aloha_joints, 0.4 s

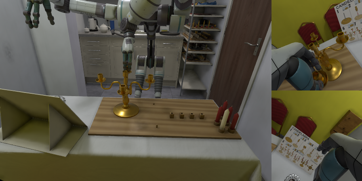R joints 32 97 14 114 89 -73 26, 605 -509 484, 0 0 -100, 100 0 0, 119, tips 21 -14 152, 30 130 154, 6 130 154. L joints 153 -1 -124 132 73 -73 150, 488 -104 240, 4 -1 -100, -95 -30 -3, 30, tips 22 -33 153, 34 -83 154, 9 -83 155. Torso joints 454. Base. Camera 1419 96 565, -88 -14 -46, -16 99 1
[2.665, -0.021, -2.162, 2.296, 1.279, -1.271, 2.619, 0.25, 0.022, -0.033, 0.153, 0.034, -0.083, 0.154, 0.009, -0.083, 0.155, 0.567, 1.690, 0.242, 1.984, 1.549, -1.266, 0.461, 1.00, 0.021, -0.014, 0.152, 0.030, 0.130, 0.154, 0.006, 0.130, 0.154, 0.454, 0.000, 0.000, 0.000]

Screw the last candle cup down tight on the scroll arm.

[2.479, -0.020, -2.024, 2.150, 1.545, -1.599, 2.897, 0.25, 0.021, -0.033, 0.153, 0.034, -0.083, 0.154, 0.009, -0.083, 0.155, 0.570, 1.686, 0.241, 1.986, 1.548, -1.270, 0.462, 1.00, 0.021, -0.014, 0.152, 0.030, 0.130, 0.154, 0.006, 0.130, 0.155, 0.455, 0.000, 0.000, 0.000]
